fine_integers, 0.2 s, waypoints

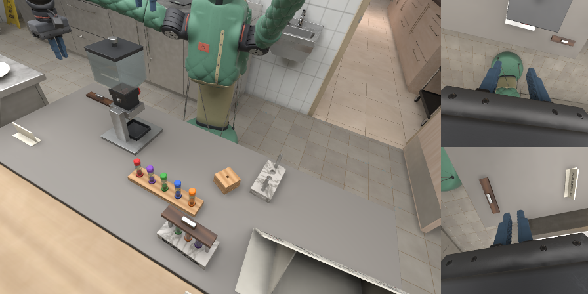R 681 -464 271, 0 0 -100, 97 -25 0, 12. L 620 -134 476, 0 -1 -100, -26 -97 1, 46. Base. Camera 1384 248 687, -71 -7 -70, -21 97 12
68069,-46439,27147,-24859,-19182,29,1175,62018,-13411,47593,31079,-4103,-26,4565,0,0,0

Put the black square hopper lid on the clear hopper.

done
